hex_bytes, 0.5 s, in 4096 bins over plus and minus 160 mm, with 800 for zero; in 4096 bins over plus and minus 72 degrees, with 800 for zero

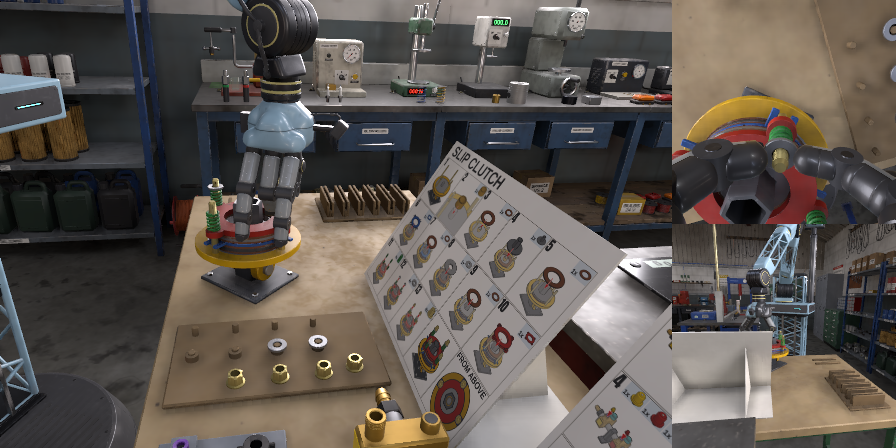R -77 302 723, 0 100 1, -23 1 -97, 18, tips 0 -24 158, 30 94 176, 0 17 160, -30 94 176. Base. Camera 1308, 2 41 91, 100 -4 0

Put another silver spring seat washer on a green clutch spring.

7FF803745800800800D928007AD81280086F7C680087681E80086F7C6800800800
